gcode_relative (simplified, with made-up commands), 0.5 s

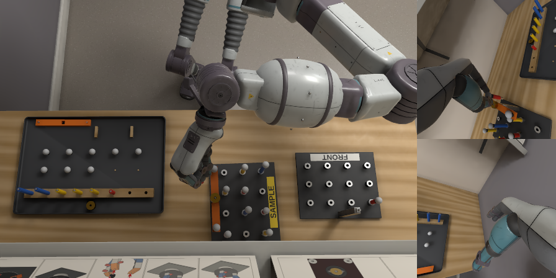R 735 -474 316, 0 0 -100, 98 -20 0, 119, tips 21 -14 152, 30 130 154, 6 130 155. L 704 177 233, 25 34 -91, -91 41 -10, 3, tips 22 -41 153, 24 -73 155, 9 -56 79. Camera 854 236 1154, -26 -7 -96, -29 96 0

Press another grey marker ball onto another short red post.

T2 G91 G1 X-39.1 Y114.0 Z2.1 A-0.1 B0.1 C1.5 S0.4
